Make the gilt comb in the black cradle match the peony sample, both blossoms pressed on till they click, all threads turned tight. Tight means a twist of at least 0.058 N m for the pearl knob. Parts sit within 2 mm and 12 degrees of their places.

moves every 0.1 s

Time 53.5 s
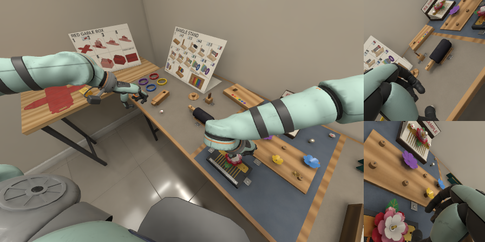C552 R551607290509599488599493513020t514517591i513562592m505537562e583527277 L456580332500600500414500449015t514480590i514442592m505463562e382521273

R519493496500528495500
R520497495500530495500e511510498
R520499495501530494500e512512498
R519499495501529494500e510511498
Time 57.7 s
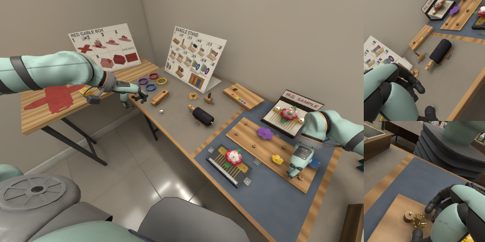C552 R601624278519593470415500447018t514518590i514561591m505537562e626561239 L455579332500600499414500449015t514480590i514442592m505463562e382521273

hold
hold
hold
Rt501504500i501495500
hold
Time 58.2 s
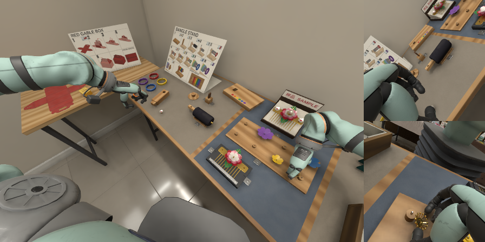C552 R601625278519593470415500447016t514520590i514559591m505537562e626562239 L455579332500600499414500449015t514480590i514442592m505463562e382521273

Ri500495500
Rt500503500i500495500
Ri501495500
Rt500502500i500497500
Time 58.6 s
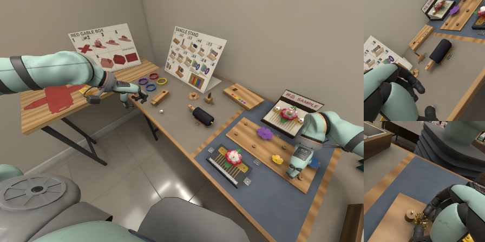C552 R601625278519593470415500447011t515522591i515554592m505537562e626562239 L455579332500600499414500449015t514480590i514442592m505463562e382521273

Rt499499499i500499499
Rt500500499i500499499m500500498
Rt500502499i500497499m500500497
hold
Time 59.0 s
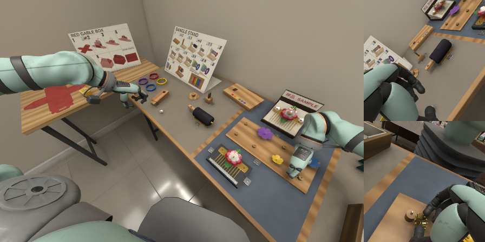C552 R601625278519593470415500447011t514522590i515554591m505537561e626562239 L455579332500600499414500449015t514480590i514442592m505463562e382521273

Rm500500497
hold
hold
R500494499
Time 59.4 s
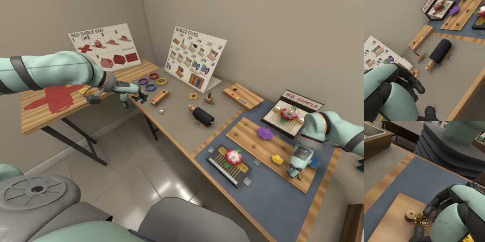C552 R601625278519593470415500447010t514523590i515554592m505537558e626562239 L455579332500600499414500449015t514480590i514442592m505463562e382521273

R500487499
R500478499
R500471499
R499469499
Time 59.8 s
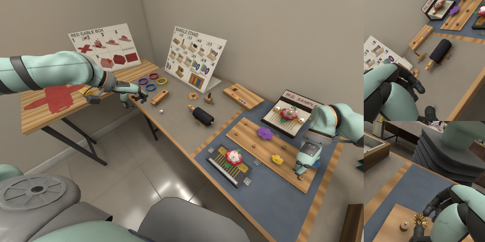C552 R601615278519593470415500447010t514523590i515554592m505537558e627557238 L455579332500600499414500449015t514480590i514442592m505463562e382521273

R496470499500499501500
R482476503502497503500e498497504
R468484508504495505500
R458492510505494506500
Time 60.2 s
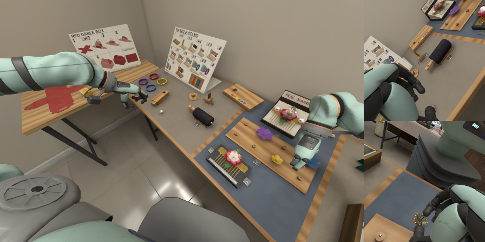C552 R592606281516595475419499442010t514523590i515554592m505537558e626555240 L455580332500600500414500449015t514480590i514442592m505463562e382521274

R453496511506493507500
R452498512507493507500
R451499512507493507500
R452499511508492507500
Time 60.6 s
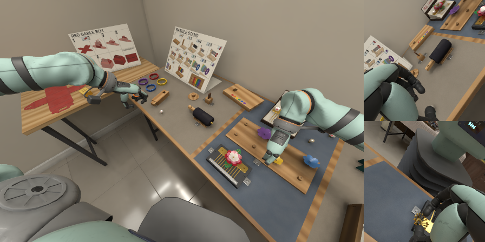C552 R573606286510598485425497434010t514523590i515554592m505537558e620561248 L456580332500600499414500449015t514480590i514442592m505463562e382521273

R452499511508492507500
R454500511508493506500
R458502510507494505500
R468509508505495504500
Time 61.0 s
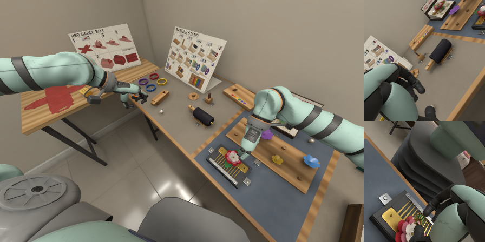C552 R551607292502600497434499425010t514523590i515554592m505537558e611566258 L456580332500600499414500449015t514480590i514442592m505463562e382521273

R480515505504497503500
R491515501
R498511499
hold
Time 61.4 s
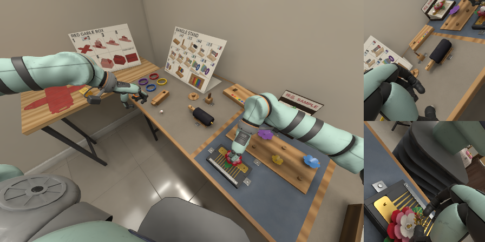C552 R547614293500600499435500424010t514523590i515554592m505537558e608571260 L456580332500600499414500449015t514480590i514442592m505463562e382521273

R501500499
hold
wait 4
R501499498
hold
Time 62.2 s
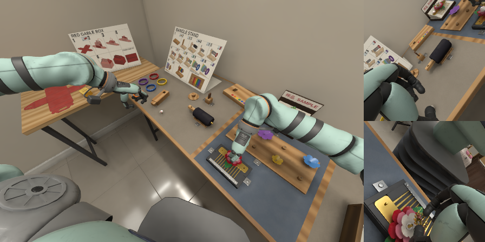C552 R547614293500600500435500424010t514523590i515554592m505537558e608571259 L456580332500600499414500449015t514480590i514442592m505463562e382521273

hold
hold
R501501499497500500500
R501504500494500499500
R501506500495501499500
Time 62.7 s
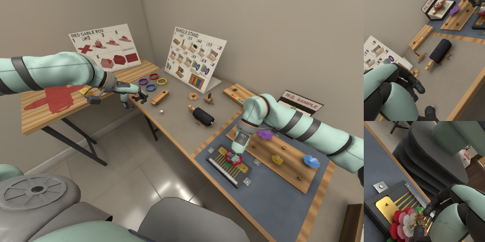C552 R547615293501600495435497424010t514523590i515554592m505537558e607571261 L456580332500600500414500449015t514480590i514442592m505463562e382521273

R501506499e496506502
R500505499e497506501
R500503499e498503501
R501501498e498501501
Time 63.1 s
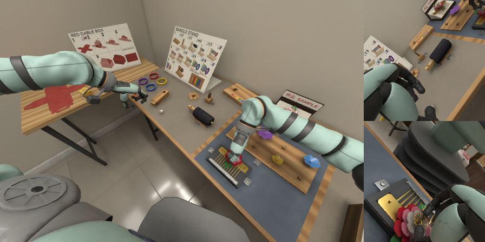C552 R547617293501600493434496425010t514523590i515554592m505537558e606572260 L455579332500600499414500449015t514480590i514442592m505463562e382521273

R501500498
hold
hold
hold
Rt500501500i500498499 Lt500501500i500499499
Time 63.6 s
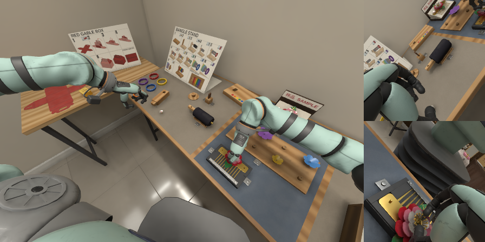C552 R547618293501600493434496425010t514523590i515554592m505537558e606573260 L456580332500600499414500449015t514480590i514442592m505463562e382521273

Rt500501500i500499500
Rt500499500i500501500
Rt500498500i500502500
Rt500497501i500503500
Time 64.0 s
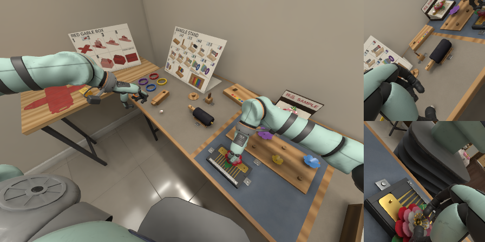C552 R547618293501600493434496425011t514522591i515555592m505537558e606573260 L456580332500600499414500449016t513481590i514441591m505463562e382521273

Rt499496500i499504500
Ri499504500m500500502
Rt500499499m500500503
Rm500500504
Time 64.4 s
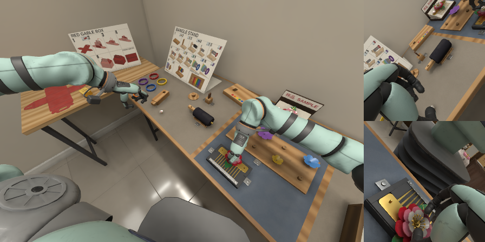C552 R547618293501600493434496425017t514519591i514559592m505537560e606573260 L456580332500600499414500449016t513481590i514441591m505463562e382521273

hold
R500495499 L501500501501499500500
R500489499 L502502504501497500500
R501481499500499500500 L504507511500493500500
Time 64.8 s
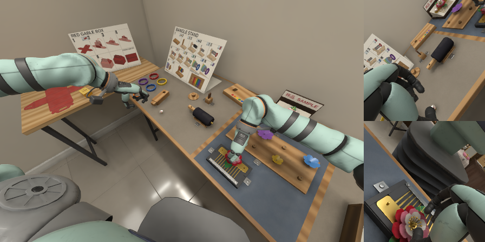C552 R547615293501600493434496425016t514519590i514559592m505537562e606572261 L456581334500600500416500446016t513481590i514441591m505463562e382522274

R502473499500497500500 L507514519500489500500
R507472498500491500500 L509519526500486501500
R515476495500480501500 L510522530500484501500
R521482494500472502500 L511523532501483500500
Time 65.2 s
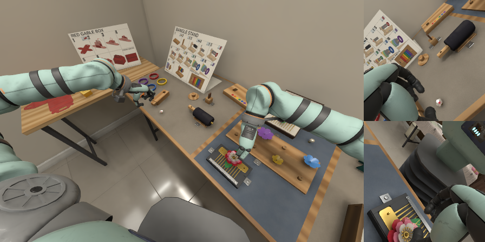C552 R552604292502600494452496412016t514519590i514559592m505537562e607562263 L460590346500600499429499429016t513481590i514441591m505463562e384536285

R523486494500470502500 L511523532501483500500
R524487493500469502500 L511524531501483500500
R524487493500469501500 L511526531501483500500
R523488494500469501500 L509527526501486501500
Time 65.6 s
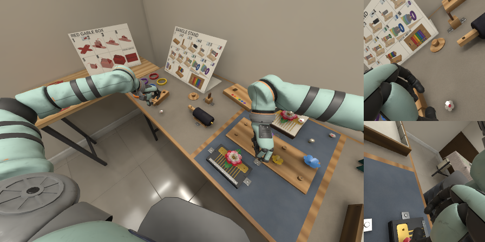C552 R562599290501600495497495400016t514519590i514559592m505537562e608547264 L464602360501600499449499414016t513481590i514441591m505463562e391550296

R523488494500469501500 L506528518501490501500
R523488493500469501500 L504528511502493500500
R523488493500469501500 L502526505
R523487493500469501500 L501524500
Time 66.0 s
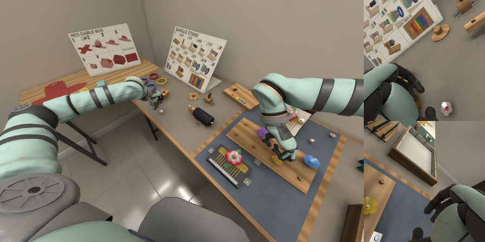C552 R572594287501600496543496410016t514519590i514559592m505537562e608532263 L466614365500600500456500410016t513481590i514441591m505463562e396559300

R522487493500469501500 L501522499
R522488494500469501500e505477487 L501518499
R523488494500470501500 L501512498
R523488494500470501500 L500506499
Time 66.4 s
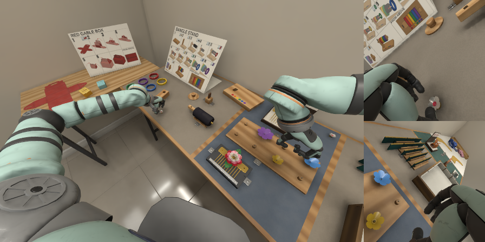C552 R582589285501600497579498439016t514519590i514559592m505537562e611520256 L466622365500600500456500410016t513481590i514441591m505463562e397564299

R523488494501469501500 L500501499
R523488493501469501500
R522488493500470500500
R522488494500470500500
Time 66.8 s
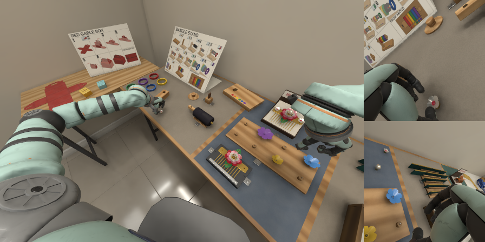C552 R591585283501600498598499482016t514519590i514559592m505537562e616512244 L466622365500600500456500410016t513481590i514441591m505463562e397565299

R523488494501469500500
R523488494501469501500
R522488494501470501500
R521489494501471500500
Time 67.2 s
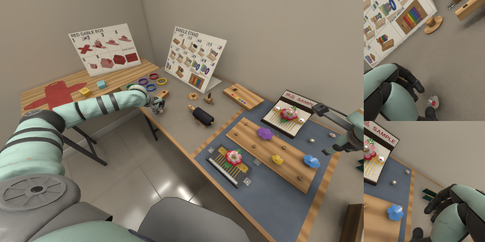C552 R601580281500600499596500528016t514519590i514559592m505537562e624510224 L466622365500600500456500410016t513481590i514441591m505463562e397565300

R520490494501474499500
R515494495500480500500
R508501497500489500500
R503503499500496500500
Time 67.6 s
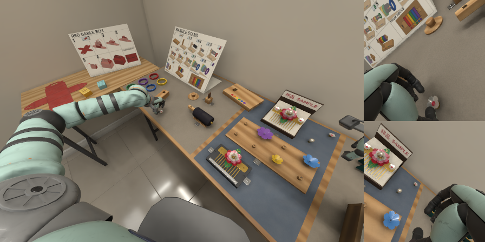C552 R607579280500600500586500551016t514519590i514559592m505537562e627515209 L466622365500600500456500410016t513481590i514441591m505463562e397565300

R501501499500499500500
R500499499
hold
hold
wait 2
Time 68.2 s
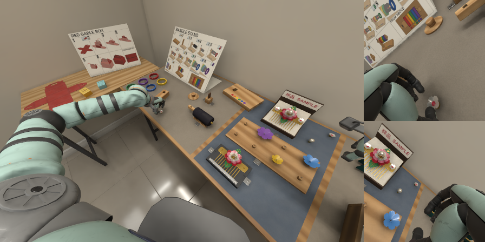C552 R607580280500600500586500551016t514519590i514559592m505537562e628515208 L466622365500600500456500410016t513481590i514441591m505463562e397565300

R499499500
hold
hold
hold
L500502499
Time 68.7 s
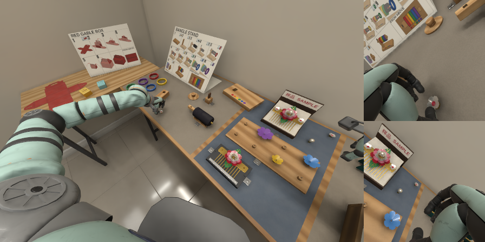C552 R607580280500600500586500551016t514519590i514559592m505537562e628515208 L466622365500600500456500410016t513481590i514441591m505463562e397565300

L500505499
L500508499500499500500
L499510499
L499508499
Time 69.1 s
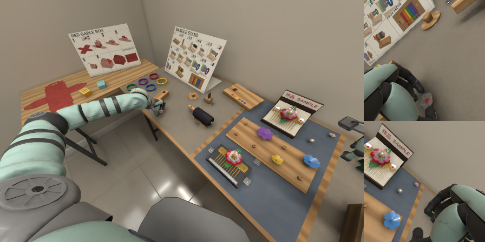C552 R607580280500600500586500551016t514519590i514559592m505537562e628515208 L466627365500600500457500410016t513481590i514441591m505463562e397567300

L500505499
hold
hold
hold
Lt501495500i501505500
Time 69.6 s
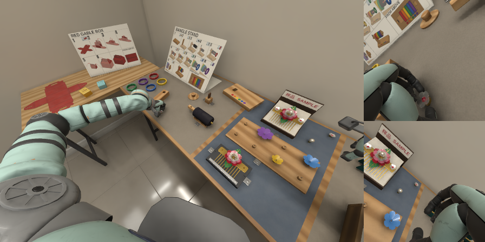C552 R607580280500600500586500551016t514519590i514559592m505537562e628515208 L466628365500600500457500410016t513481590i514441591m505463562e398568299

hold
hold
Li500505500
hold
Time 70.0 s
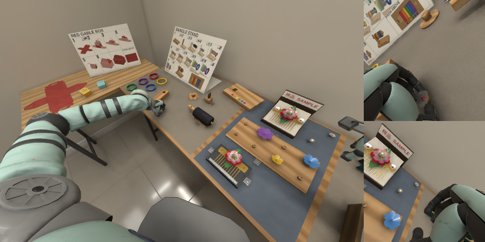C552 R607580280500600500586500551016t514519590i514559592m505537562e628515208 L466628365500600500457500410008t514476590i515447591m505463562e398568299

Lt500498500i500504500
Lt500497500i500505500
Lt500498500
Lt500500499i500502499
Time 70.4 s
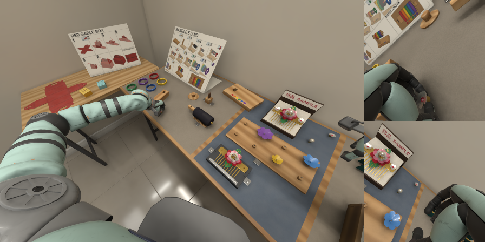C552 R607580280500600500586500551016t514519590i514559592m505537562e628515208 L466628365500600500457500410004t514474590i515451592m505463562e398568299

Lt500498499i500502499m500500497
hold
hold
Lt500497499i500502499m500500497
